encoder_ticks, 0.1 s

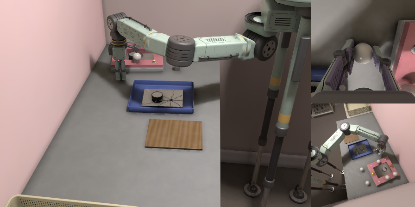R joints -41 99 91 87 -99 -89 -53, 796 -28 30, 0 0 -100, 12 -99 0, 35. Torso joints 580. Base. Camera 433 1373 860, 12 -81 -57, -99 -14 -2
1584,3175,3086,3033,921,1034,1448,35,580,0,0,2048

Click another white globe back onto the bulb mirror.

1584,3177,3083,3032,919,1031,1448,26,580,0,0,2048
